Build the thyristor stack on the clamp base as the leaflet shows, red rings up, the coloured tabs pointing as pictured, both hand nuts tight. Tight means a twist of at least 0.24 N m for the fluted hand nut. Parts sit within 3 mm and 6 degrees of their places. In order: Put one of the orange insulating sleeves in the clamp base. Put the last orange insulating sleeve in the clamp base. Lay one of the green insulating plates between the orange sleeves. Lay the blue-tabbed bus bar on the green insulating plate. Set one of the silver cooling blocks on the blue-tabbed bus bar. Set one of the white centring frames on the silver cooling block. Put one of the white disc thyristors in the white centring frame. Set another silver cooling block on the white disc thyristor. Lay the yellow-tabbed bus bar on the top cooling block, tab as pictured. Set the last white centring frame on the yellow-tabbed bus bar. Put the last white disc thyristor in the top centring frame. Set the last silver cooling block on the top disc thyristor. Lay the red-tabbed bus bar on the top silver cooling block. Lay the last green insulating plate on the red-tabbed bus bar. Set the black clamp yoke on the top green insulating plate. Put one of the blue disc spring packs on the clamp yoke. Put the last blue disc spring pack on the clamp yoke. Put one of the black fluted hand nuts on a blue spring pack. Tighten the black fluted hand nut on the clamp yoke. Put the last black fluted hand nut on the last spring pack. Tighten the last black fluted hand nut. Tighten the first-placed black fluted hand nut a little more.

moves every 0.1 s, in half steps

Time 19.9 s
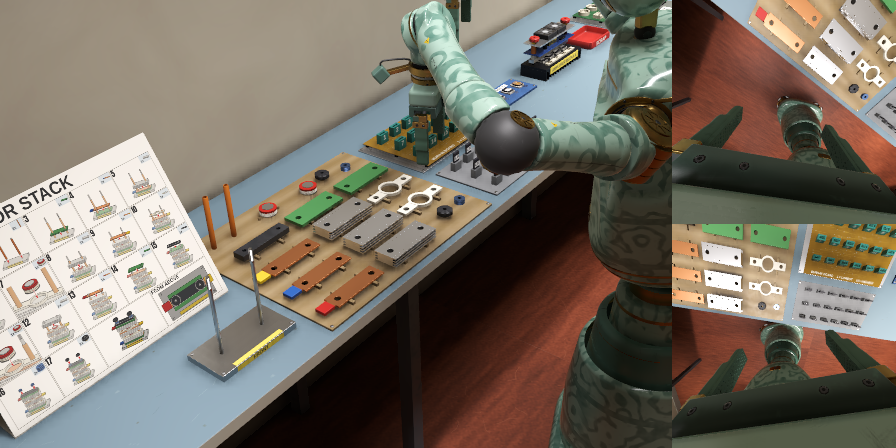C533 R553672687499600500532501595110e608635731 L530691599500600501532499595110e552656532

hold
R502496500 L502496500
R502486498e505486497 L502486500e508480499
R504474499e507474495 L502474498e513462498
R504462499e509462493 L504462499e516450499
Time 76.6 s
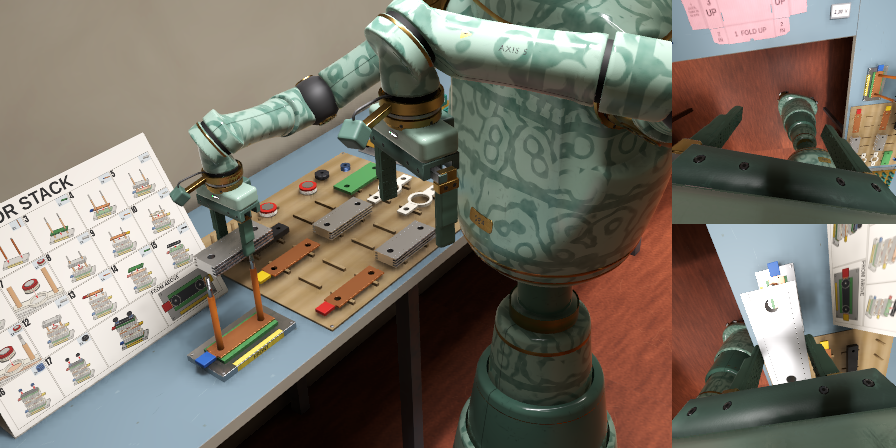C533 R439721570501600500425501566056e479680629 L513642465499600500452499588110e583599445

R490500488
hold
hold
hold
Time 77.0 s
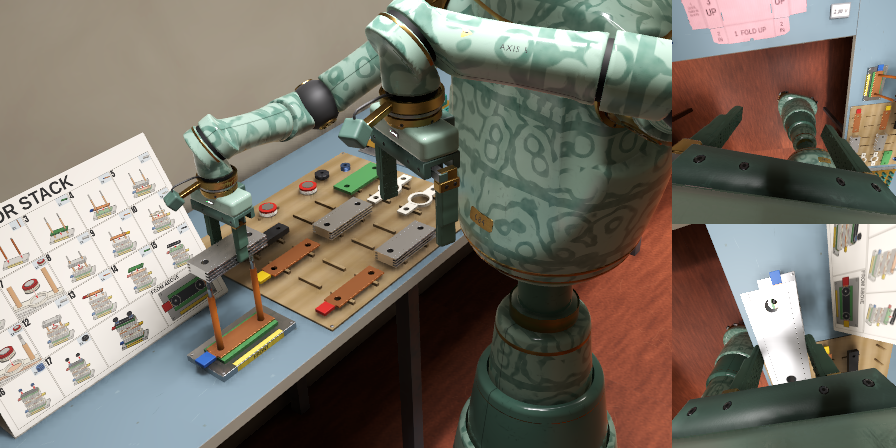C533 R438721568500600499425500567056e479680627 L514642465499600500452499588110e583599445

hold
R498522500
R498548500500498500500
R500558500
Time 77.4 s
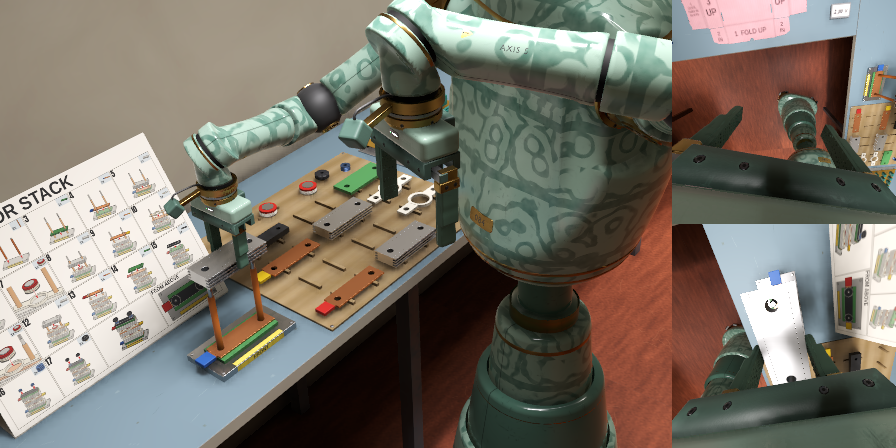C533 R437727568500600499425501566056e480682626 L514642465499600500452499588110e583599445

R502558500
R502560500498500502500
R502568500
R502576500
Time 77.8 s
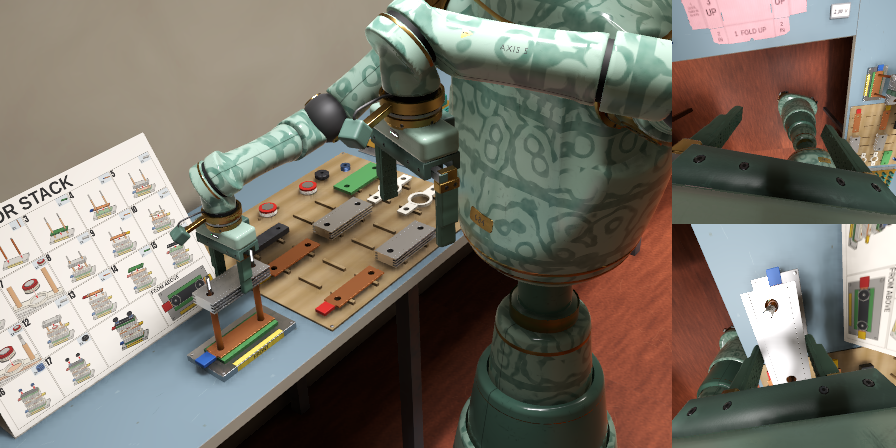C533 R437740568500600499425501566056e484687625 L514642465499600500452499588110e583599445

R502584500
R502588500
R500584502
R500562502
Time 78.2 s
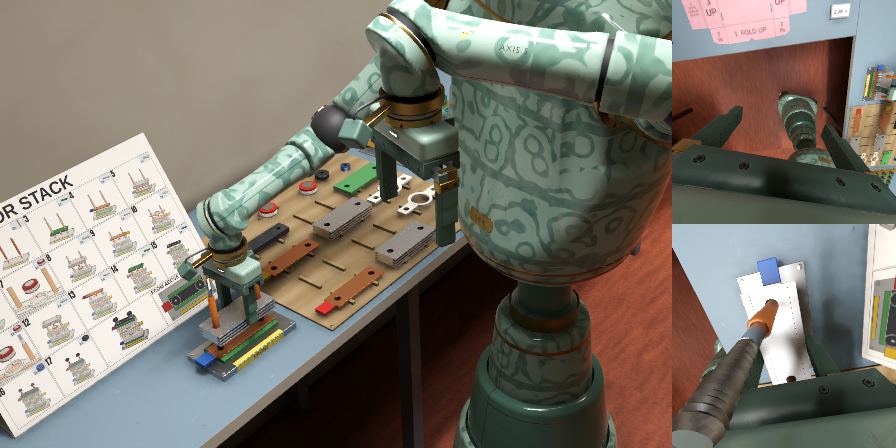C533 R437759568500600499425501566056e487691620 L514642465499600500452499588110e583599445

R502538500
R502516500
hold
hold
hold
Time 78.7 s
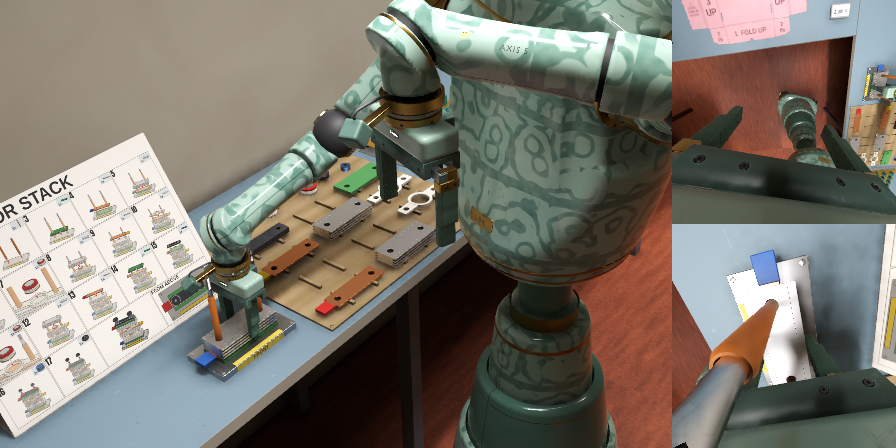C533 R437764568500600499425501566056e488691618 L514642465499600500452499588110e583599445

Re507506495
hold
hold
hold
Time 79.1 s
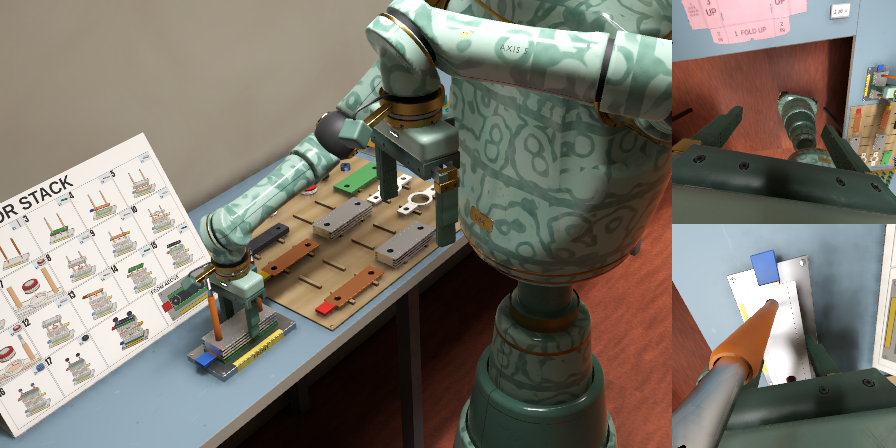C533 R438764568500600499425501566056e489692617 L514642465499600500452499588110e583599445

hold
R500500500500500500514
hold
hold
hold
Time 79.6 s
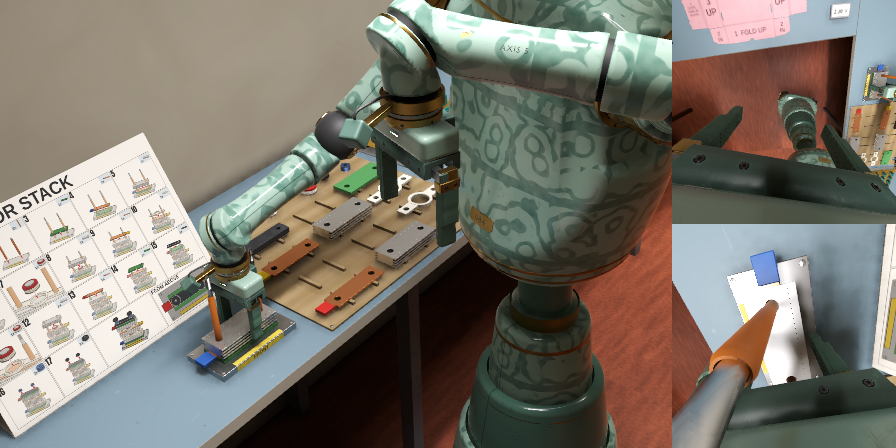C533 R437765568500600499425501566070e489692617 L514642465499600500452499588110e583599445

R502480500
R502442500
R503410505e497500530
R512392514e495496540
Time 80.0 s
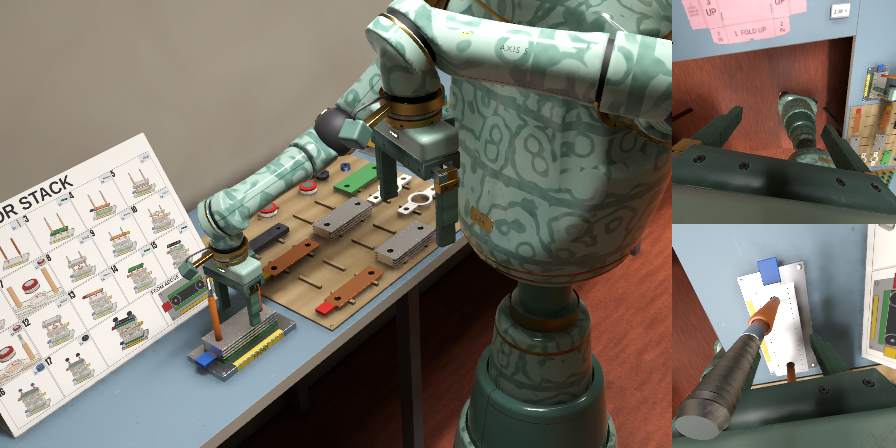C533 R438754568500600499425501566070e488692621 L514642465499600500452499588110e583599445

R528398535500500500503
R552420566
R570456589
R580488601
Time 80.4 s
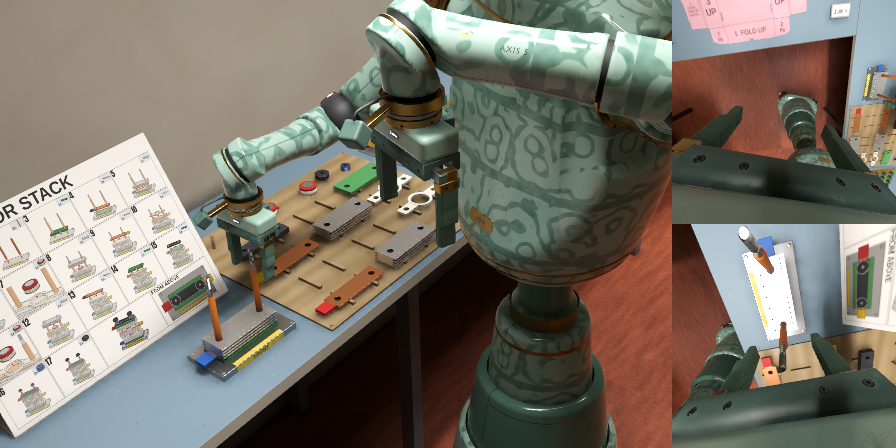C533 R447737580498600498425500566073e491691639 L514642465499600501452499588110e583599445

R586512604e555494617
R586522604501500496500e566488613
R584526604e569476607
R584526604e573462606
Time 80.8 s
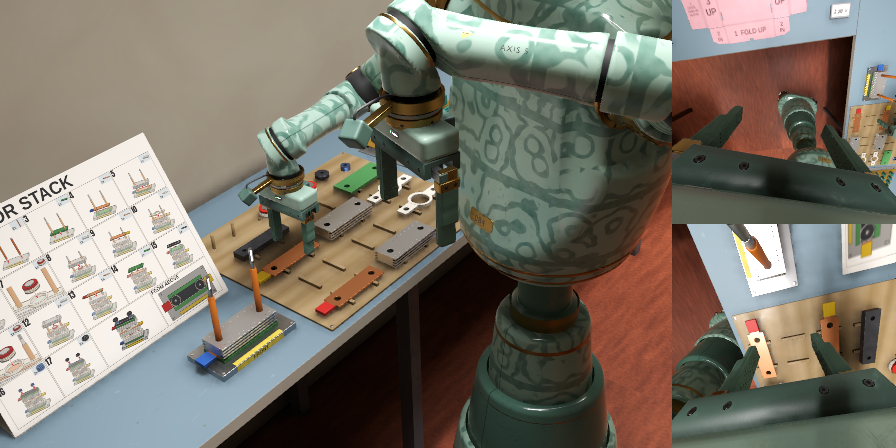C533 R465741602499600498425500566073e505688663 L514642465499600501452499588110e583599445

R586526604e576450600
R584526604e575438594
R582526601e575430582
R582526601e581430571
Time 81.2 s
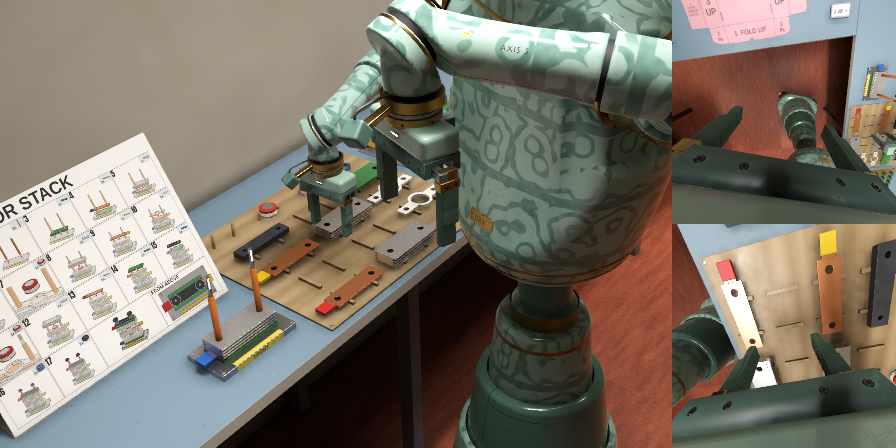C533 R482746623499600499425500566073e522676683 L514642465499600501452499588110e583599445

R584526602e594436557
R586526604e607446541
R584526602e630464522
R582526601e658492493
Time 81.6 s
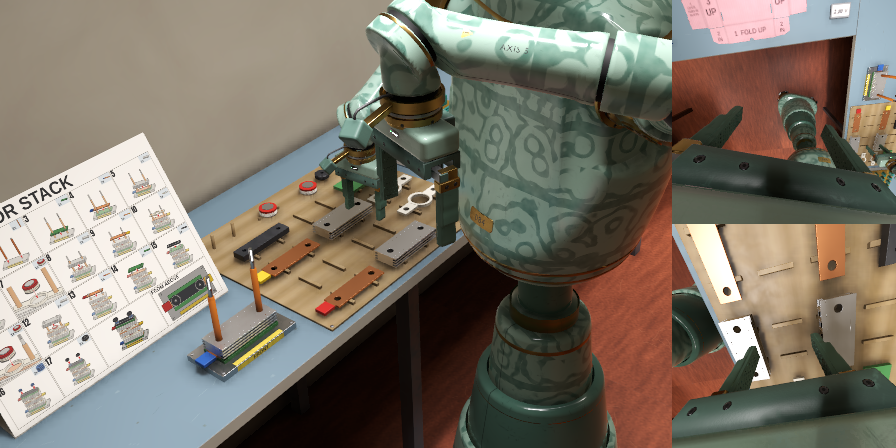C533 R499752644499600499425500566073e545665692 L514642465499600501452499588110e583599445

R584528604e674508465
R584528604e664514441
R582528601e642518427
R582528599e620524417
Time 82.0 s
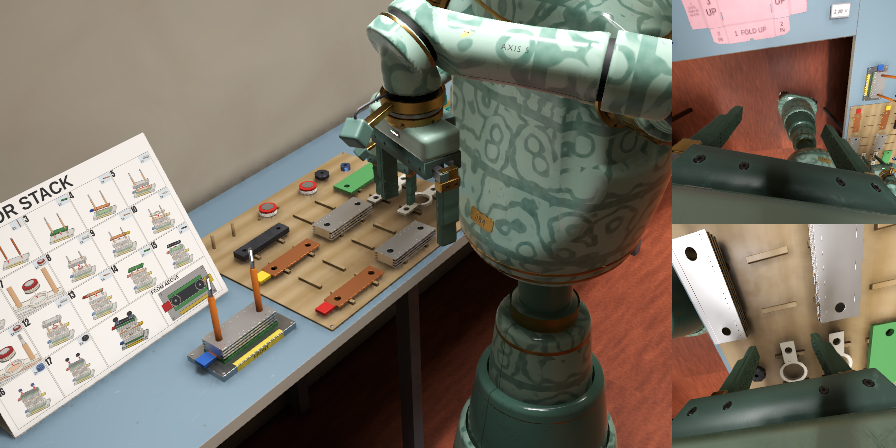C533 R517757667499600499425500566073e578666682 L514642465499600500452499588110e583599445

R571526585e586528424
R553520560e553524442
R533512532e527520462
R514506513
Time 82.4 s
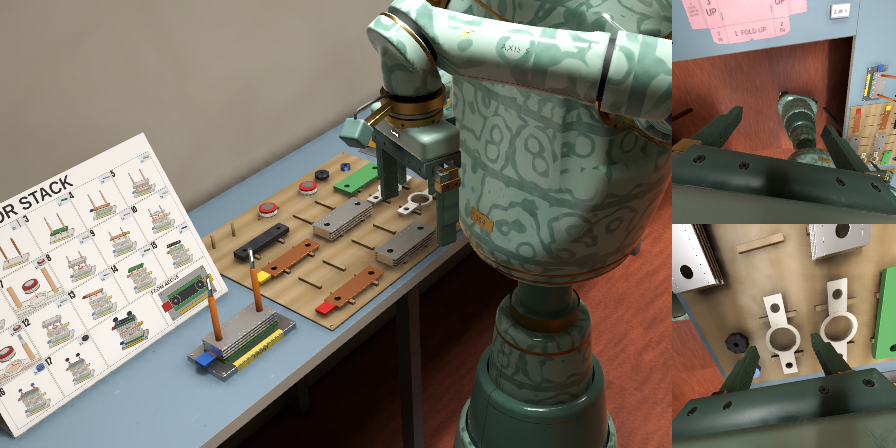C533 R529761681500600500425500566073e591670669 L514642465499600500452499588110e583599445

hold
R500502498
hold
R502510500500502500500e500512490
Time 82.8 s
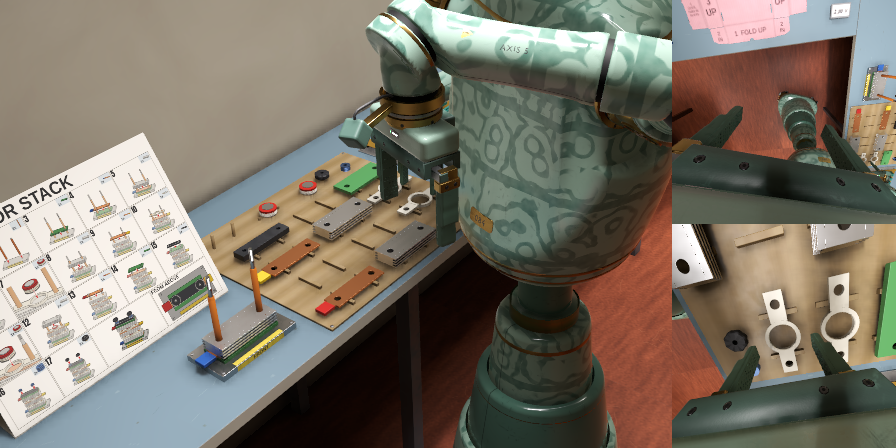C533 R529761681500600500425500566073e591671669 L514642465499600500452499588110e583599445

R504528501e500532474
R506540503500502500496e498544463
R504536501e498540467
R502522500e498526477
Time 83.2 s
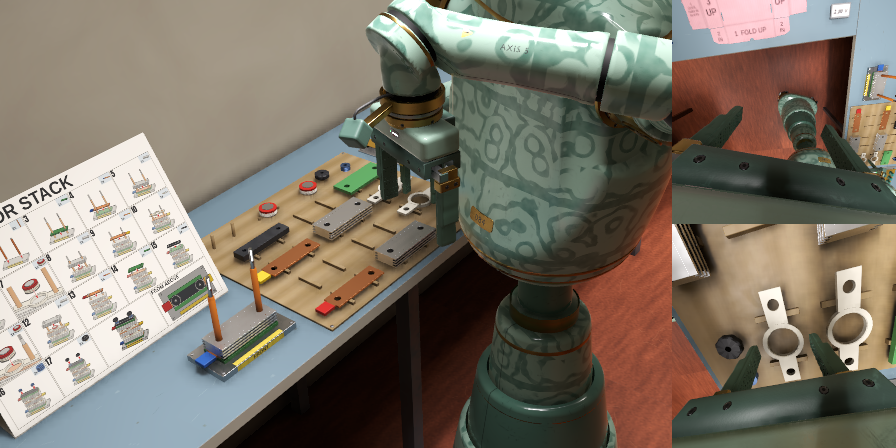C533 R530768681500600499426500567069e591678663 L514642465499600500452499588110e583599445

R500510500
R500502500502500500481
hold
R500498500500500500500
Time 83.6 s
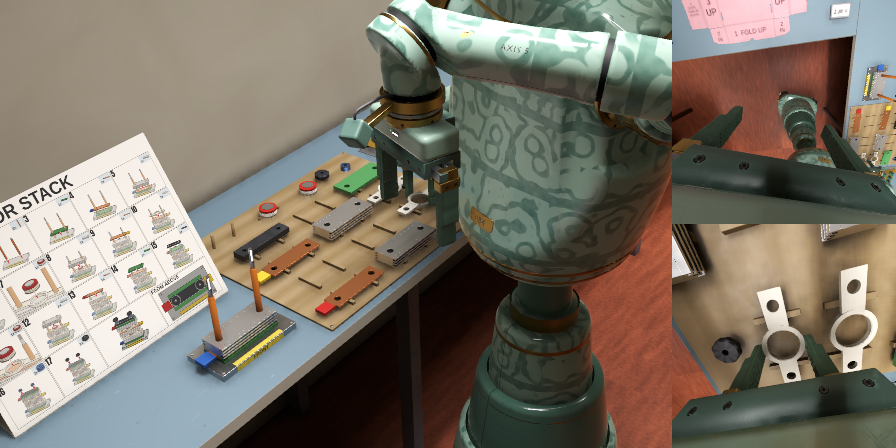C533 R530769681500600500426500567055e591680661 L514642465499600500452499588110e583599445

hold
R492488490e502508490
R475464469e503514480
R457446444e496516485
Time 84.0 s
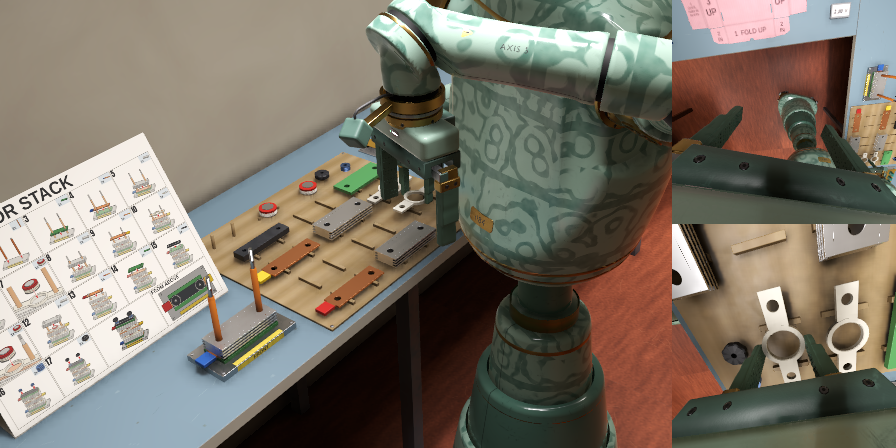C533 R527764677500600500426500567055e591681659 L514642465499600500452499588110e583599445

R438442422e482520499
R428446409e464528508
R423448404e449534512
R425450406e437538511
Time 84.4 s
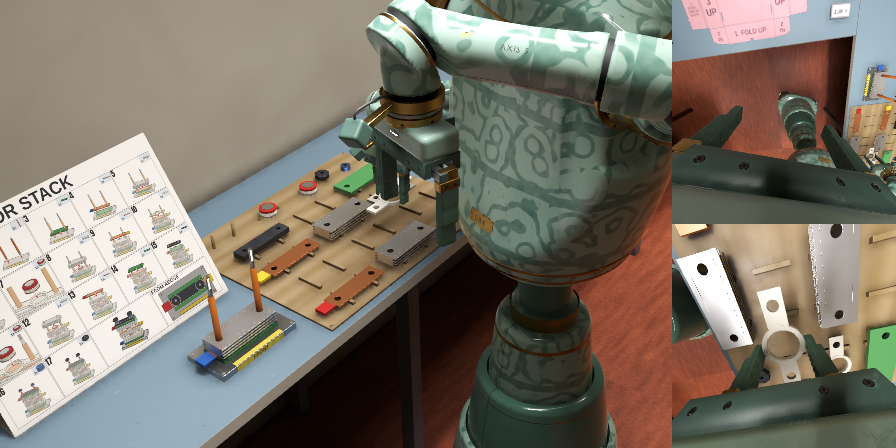C533 R511753658500600500426500567055e585687660 L514642465499600500452499588110e583599445

R427450408
R427448406e406534528
R427448406498500500500
R427450406
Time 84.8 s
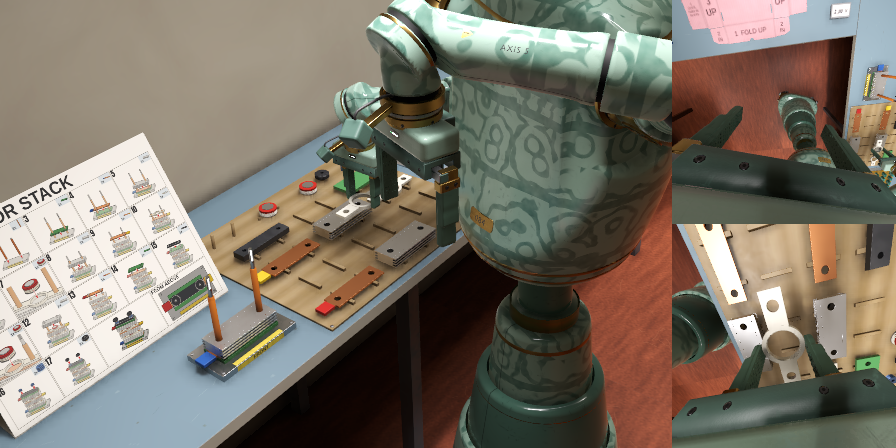C533 R495742639500600500426500567055e566694665 L514642465499600500452499588110e583599445

R425448406
R427448406
R427448406
R427450408498500500500
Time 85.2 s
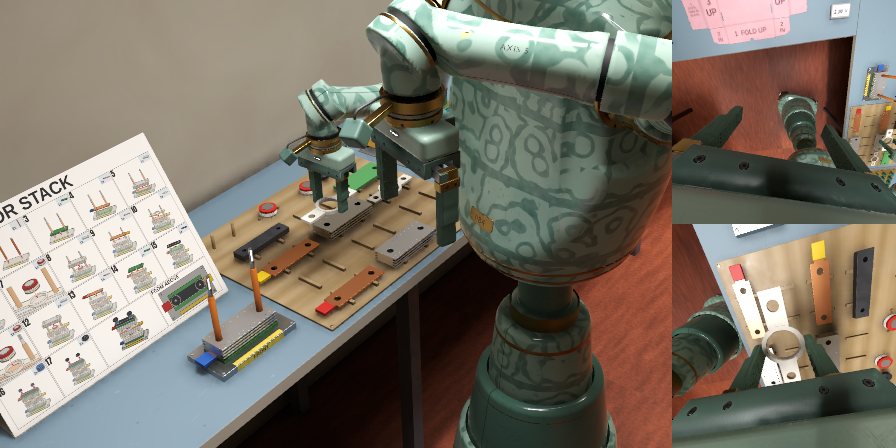C533 R479731619499600500425499567055e533695668 L514642465499600500452499588110e583599445

R427450408e336454488
R427450408e350456464
R425452406e368460443
R422462401
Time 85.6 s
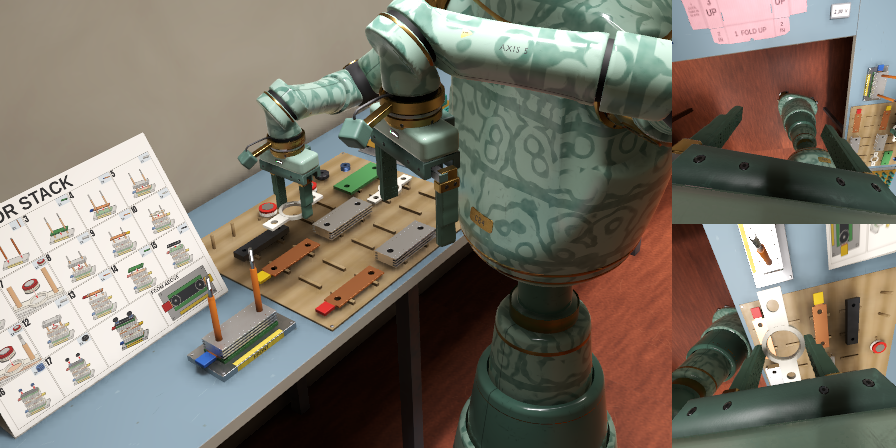C533 R463721599499600500425500566055e501687662 L514642465499600500452499588110e583599445

R420478399e410480407
R421494395
R420508397498500502500
R424516400
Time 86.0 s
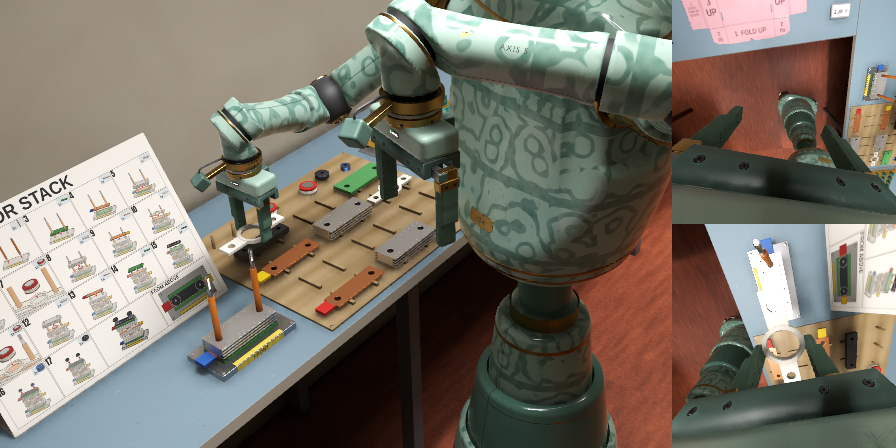C533 R445721579500600500425500567055e485684640 L514642465499600500452499588110e583599445

R436518414e485510388
R456514438e494506416
R481508468
hold
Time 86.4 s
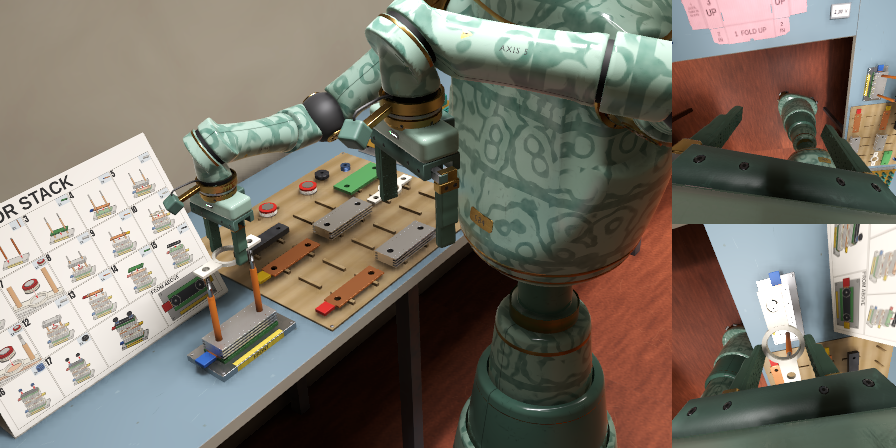C533 R437723568500600499425500567055e482685623 L514642465499600500452499588110e583599445

R502502498
hold
R500512498
R498538498
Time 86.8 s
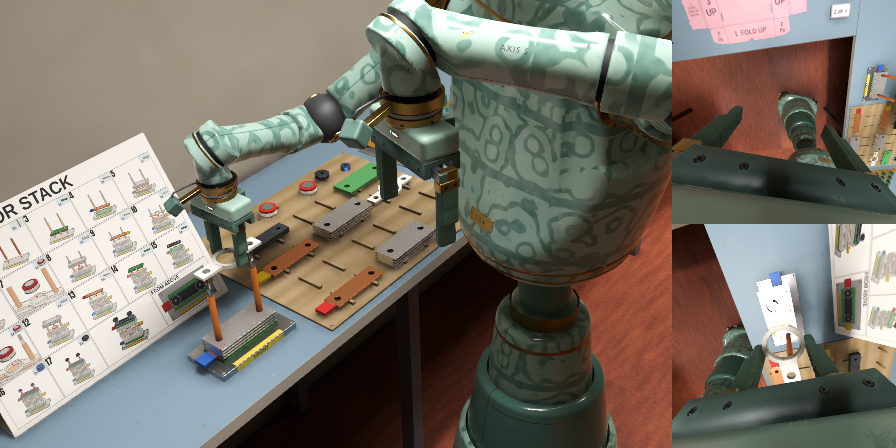C533 R437725568500600499425501566055e483686623 L514642465499600500452499588110e583599445

R500558500498500500500
R502562500
R500566500
R500576500
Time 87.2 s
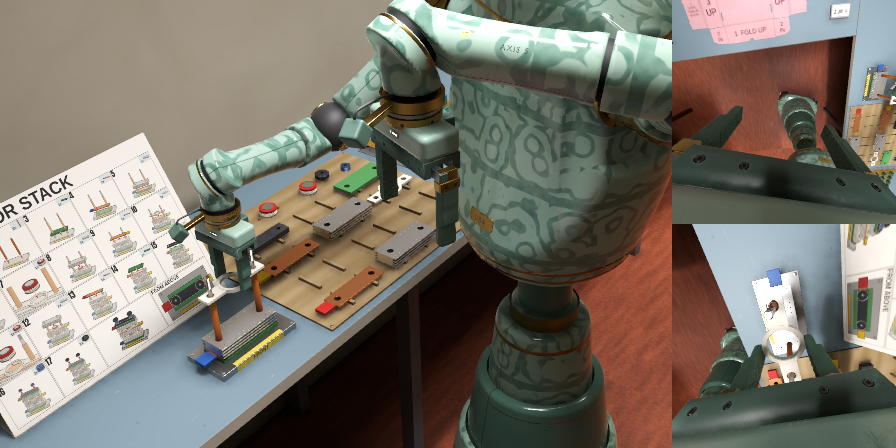C533 R437739568500600498425501566055e486690622 L514642465499600500452499588110e583599445

R500586500
R500594500
R500586500
R502564500
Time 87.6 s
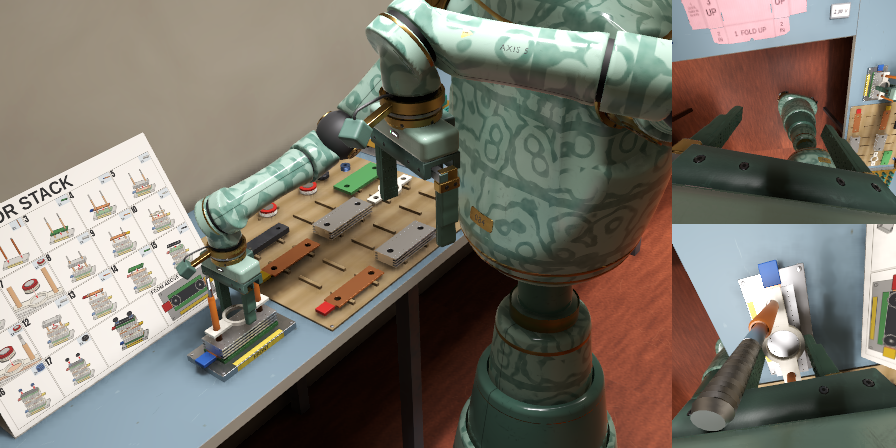C533 R437758568500600498425501566055e489693618 L514642465499600500452499588110e583599445

R500536500
R500516500
hold
R502500500
hold
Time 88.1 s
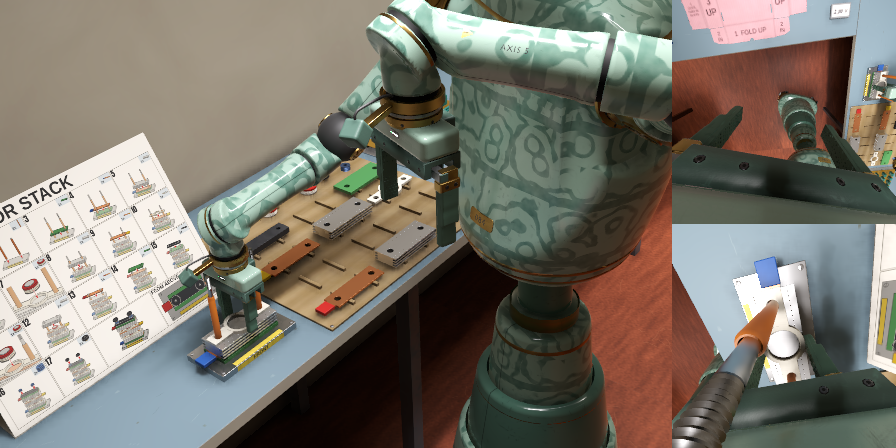C533 R437761568500600498425501566055e490693617 L514642465499600500452499588110e583599445

hold
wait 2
R500500500500500500515
hold
hold
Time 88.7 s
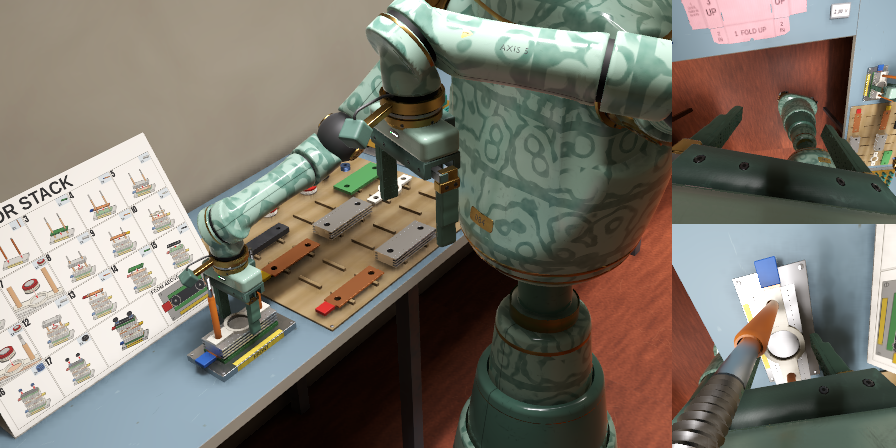C533 R437761568500600498425501566070e490693617 L514642465499600500452499588110e583599445

hold
R502482500
R502446500
R507416507
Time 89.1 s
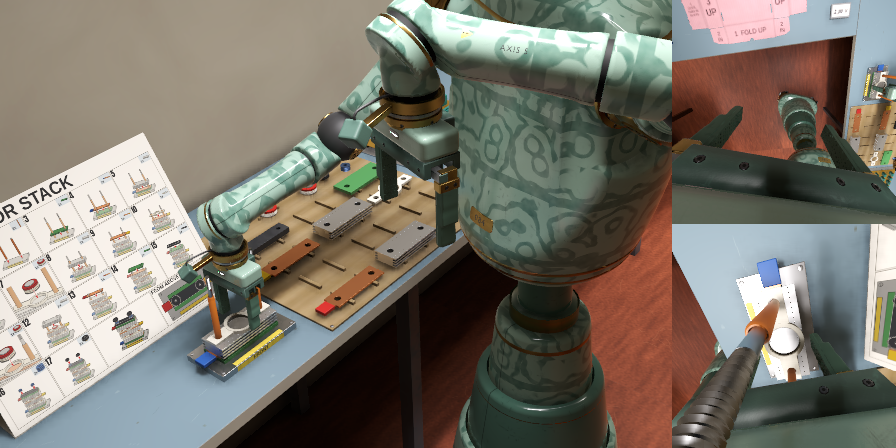C533 R437756568500600498425501566070e490693619 L514642465499600500452499588110e583599445

R520402524
R539418547
R556456575500500498500
R560488600
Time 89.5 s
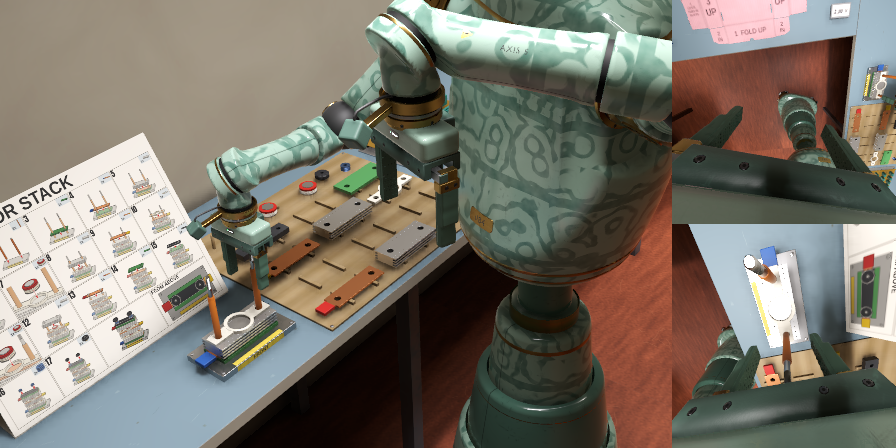C533 R444740577499600498425501567070e492694633 L514642465499600501452499588110e583599445

R545508617e544500611
R523520626500500498497e543492603
R503526626502500498500e539484590
R490528626e535478577
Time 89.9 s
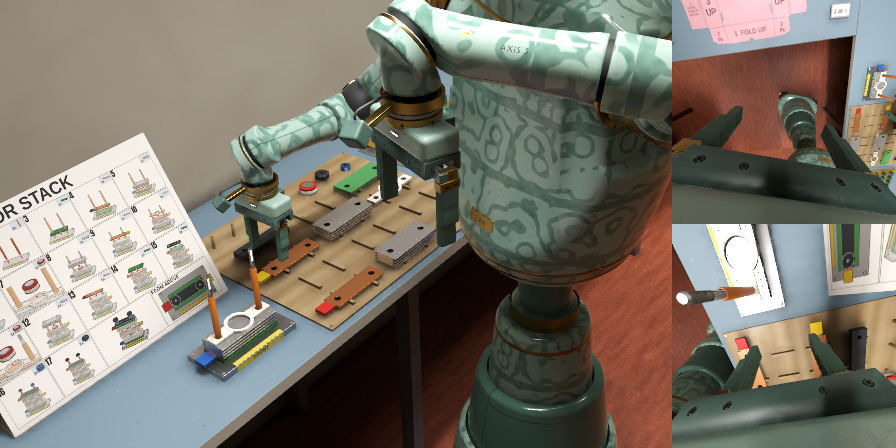C533 R450744602499600498425501567067e501692654 L514642465499600501452499588110e583599445

R486528626e533474569
R487528624500500498497e532474560
R486528626e529476554
R487530624502500500500e527478545
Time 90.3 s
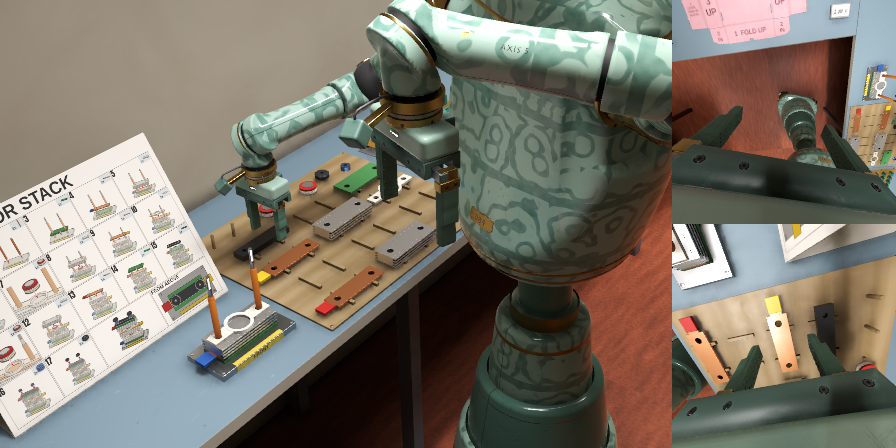C533 R448750628501600498425502567064e508687668 L514642465499600501452499588110e583599445

R485530623e522480536
R485528625502500500497e520482528
R487526624502500500500
R485526623
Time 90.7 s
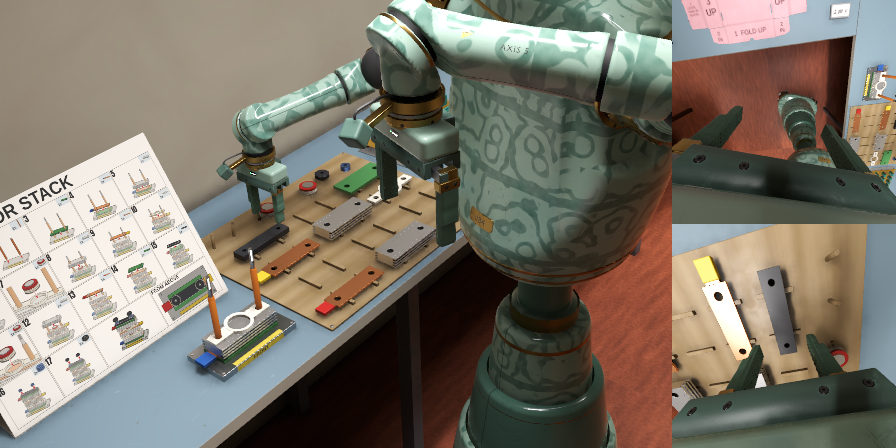C533 R445756655501600499425501567061e512683674 L514642465499600500452499588110e583599445

R485528623
R487526609
R490520583
R493512552502500502497
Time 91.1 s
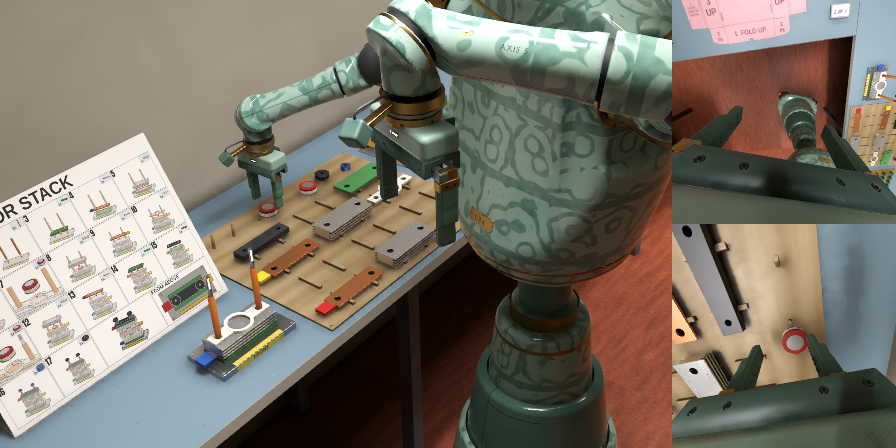C533 R443762677501600499425501567061e510682674 L514642465499600500452499588110e583599445

R498504524502500500497
R499500504502500500500
hold
hold
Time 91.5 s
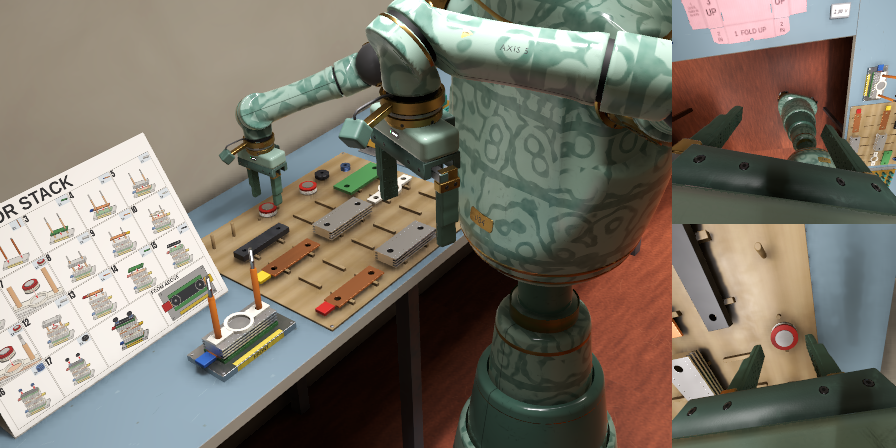C533 R442762680500600499425500567058e510681674 L514642465499600500452499588110e583599445

R502500500
hold
hold
hold
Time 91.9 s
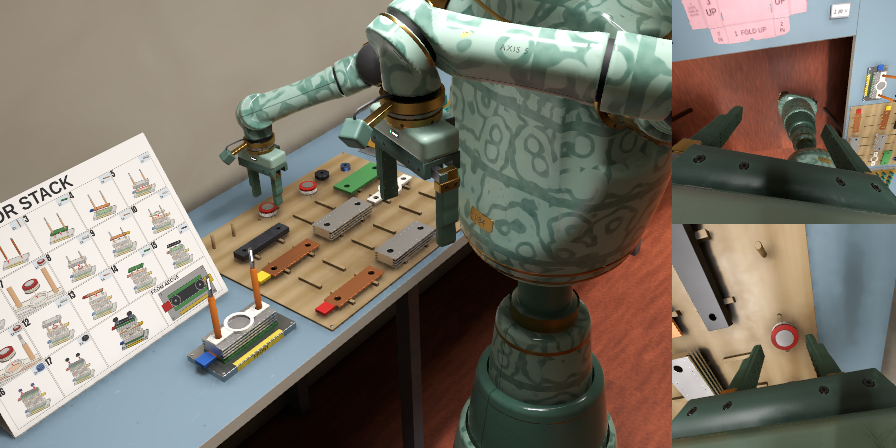C533 R442762680500600500425500567058e510681674 L514642465499600500452499588110e583599445

R500516502
R499532504500500500497
R500534502
R502524502502500500500
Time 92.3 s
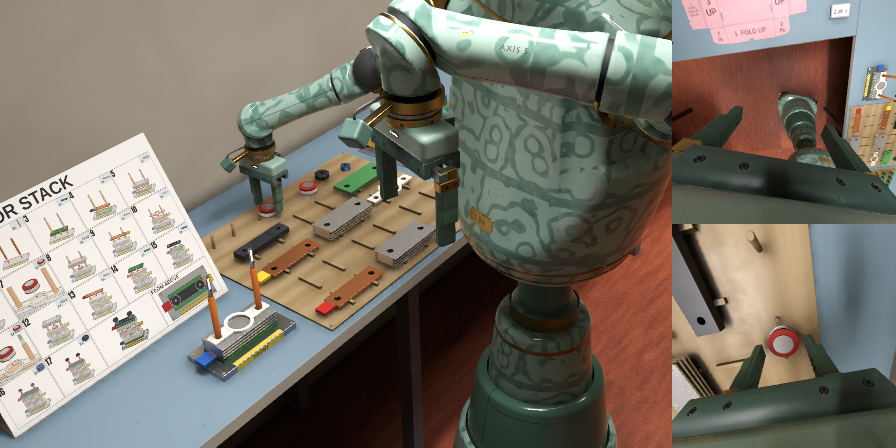C533 R442768681500600499425501566055e508684671 L514642465499600500452499588110e583599445

R502510502
R500502500500500500460
R500500498500500500460
R500500498500500500490
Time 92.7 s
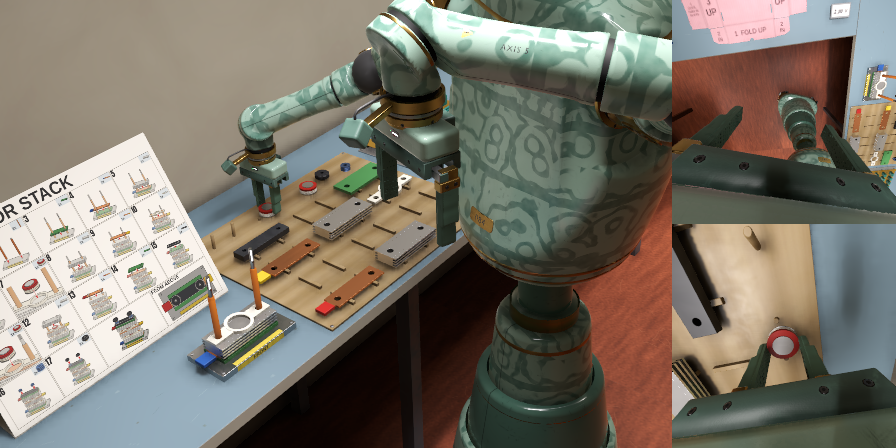C533 R442769681500600500425500567041e507684670 L514642465499600500452499588110e583599445

R500500500500500500490
R500494500500500500490
R501460494
R500422486
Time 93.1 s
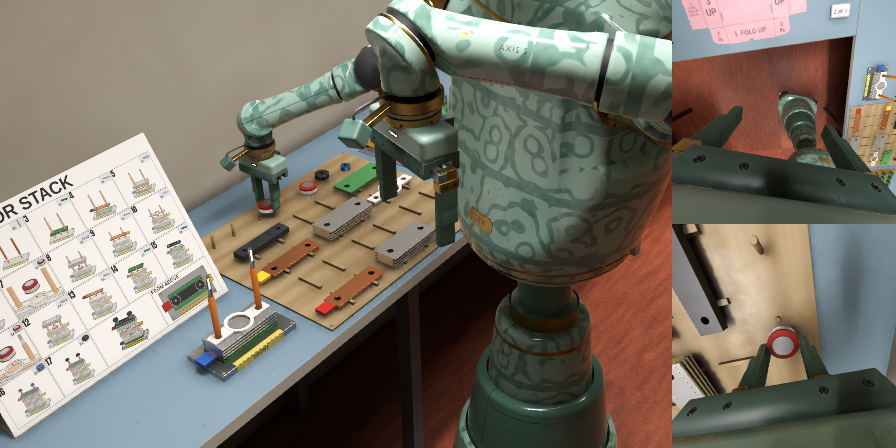C533 R442764680500600501425500567041e509683672 L513642465499600500452499588110e583599445

R500408455
R499414421498500500500
R498428392e498486510
R498444382
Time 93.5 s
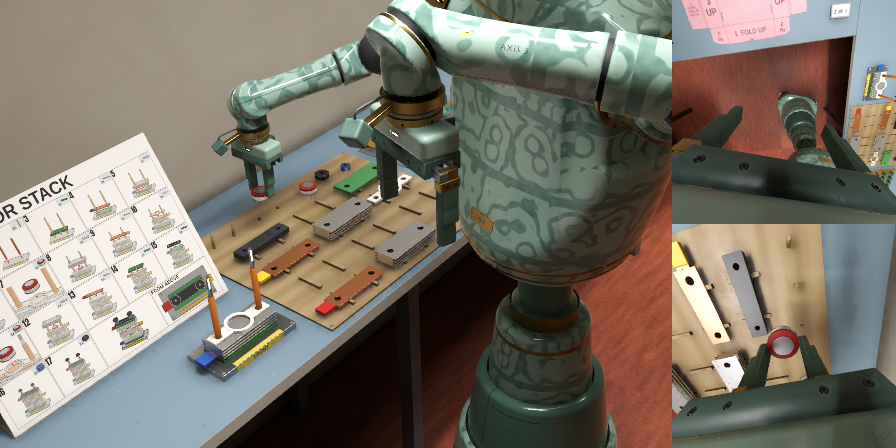C533 R442747662500600500425499567041e511677678 L514642465499600500452499588110e583599445

R497450376
R495450375
R497450374
R497450376
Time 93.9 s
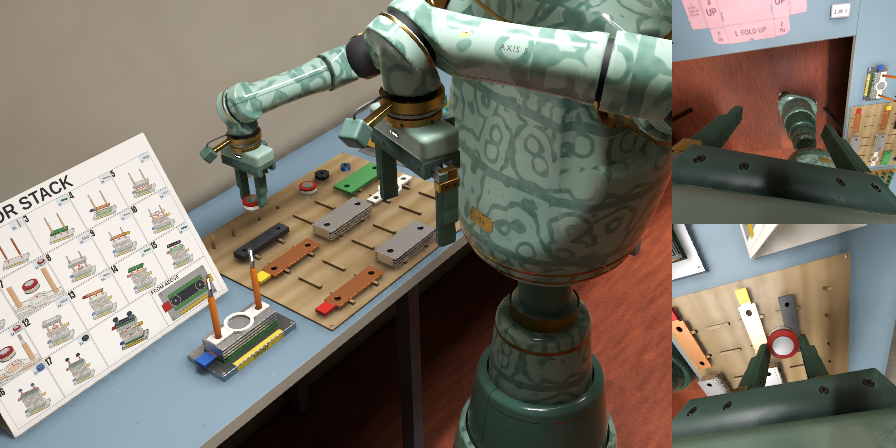C533 R440737637500600500425500567041e504677674 L514642465499600500452499588110e583599445

R497450376e452514449
R497450376498502500500e450518439
R497452376
R495452377
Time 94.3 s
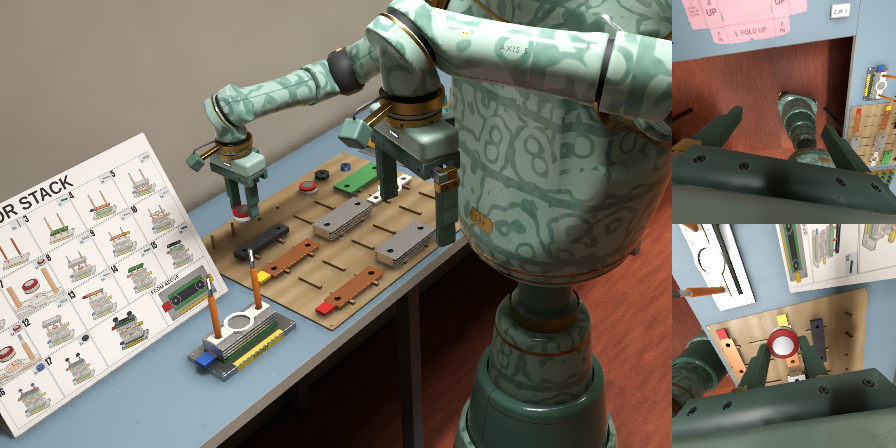C533 R439727610500600500426500567041e493680662 L514642465499600500452499588110e583599445

R495450377
R497452378
R497462374e456500401
R497480376
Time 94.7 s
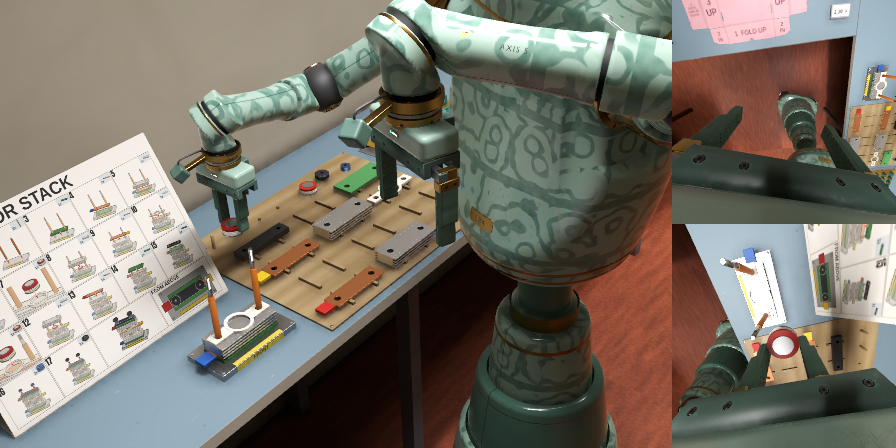C533 R438718584501600500426501567041e482679643 L514642465499600500452499588110e583599445

R497518388
R497552412498500502500
R499578449
R501588484
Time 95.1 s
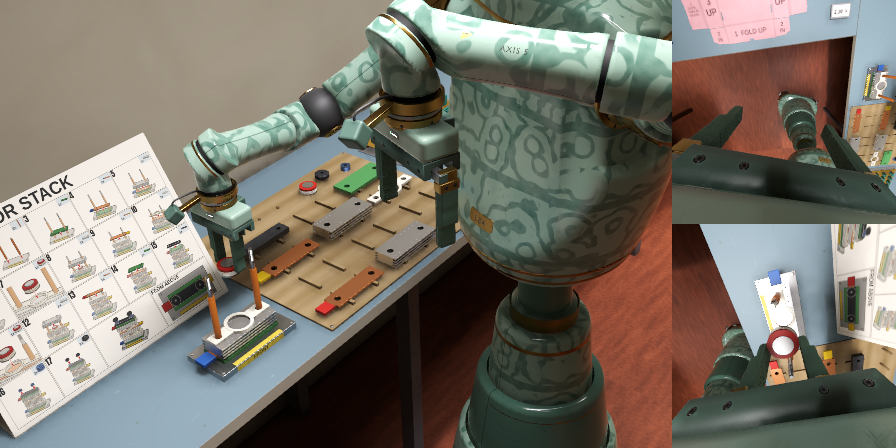C533 R437730568501600500426501567041e481684625 L514642465499600500452499588110e583599445

R502592500
R501590504
R501588504
R499574506
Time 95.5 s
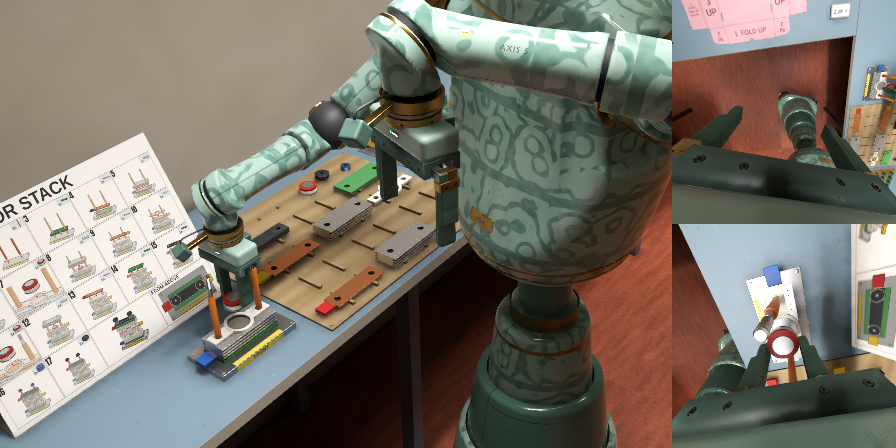C533 R437748567501600499426501567041e485689622 L514642465499600500452499588110e583599445

R499546506500498502500
R499516506
hold
hold
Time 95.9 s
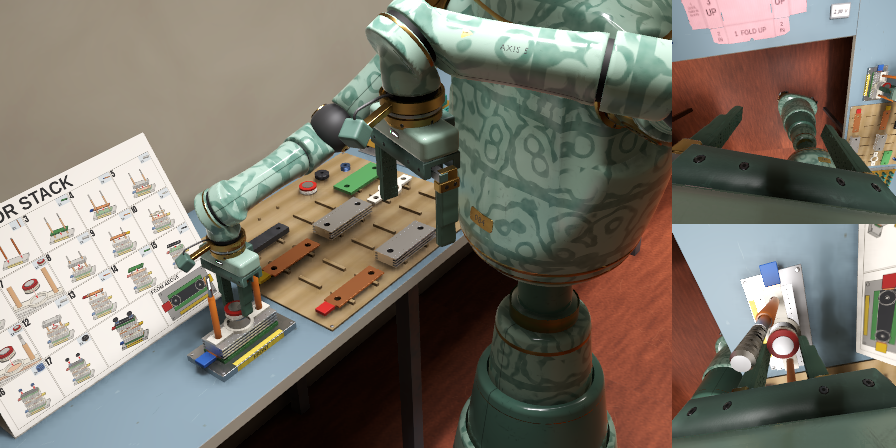C533 R437752568500600499425501566041e487690621 L514642465499600500452499588110e583599445

hold
hold
R502510500
R502520500
R502522498
